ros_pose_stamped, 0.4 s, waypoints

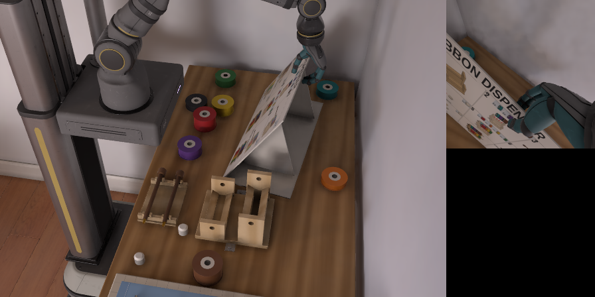R 523 66 233, -49 9 -86, 85 -16 -50, 23, tips 12 22 104, 17 58 105, 4 57 105. Base. Camera 522 -1029 1024, -13 70 -70, 98 18 0
pose: {position: {x: 0.5229, y: 0.0664, z: 0.2335}, orientation: {x: -0.743, y: -0.617, z: 0.166, w: 0.201}}
gripper: {position: 0.0231}
thumb: {thumb_x: 0.0124, thumb_y: 0.0216, thumb_z: 0.1041}
index: {index_x: 0.0173, index_y: 0.0576, index_z: 0.1053}
middle: {middle_x: 0.0042, middle_y: 0.0569, middle_z: 0.1053}
base: {forward: 0.0000, left: 0.0000, turn_left: 0.000}

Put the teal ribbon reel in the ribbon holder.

pose: {position: {x: 0.5271, y: 0.0658, z: 0.2401}, orientation: {x: -0.743, y: -0.617, z: 0.166, w: 0.201}}
gripper: {position: 0.0265}
thumb: {thumb_x: 0.0125, thumb_y: 0.0190, thumb_z: 0.1040}
index: {index_x: 0.0174, index_y: 0.0584, index_z: 0.1049}
middle: {middle_x: 0.0032, middle_y: 0.0583, middle_z: 0.1049}
base: {forward: 0.0001, left: 0.0002, turn_left: 0.000}
